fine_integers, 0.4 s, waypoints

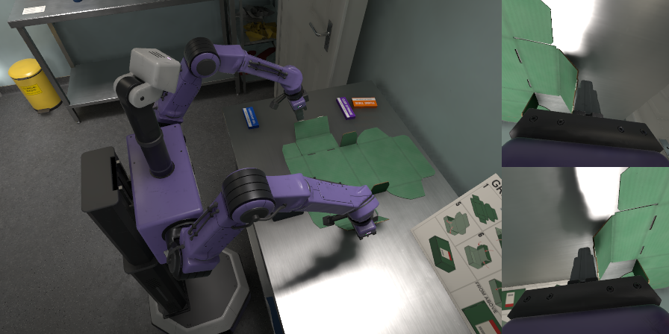R 572 -272 968, 28 -1 -96, 4 100 0, 0. L 593 252 968, 27 -2 -96, 4 100 0, 0. Base. Camera 135 -602 1891, 17 58 -80, 95 -30 -2
57209,-27174,96821,634,28600,-82,0,59344,25248,96803,591,28657,-148,0,0,0,0

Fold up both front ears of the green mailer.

51097,-22033,94147,663,30458,-47,0,52883,20724,94249,638,30476,-61,0,-7,0,3
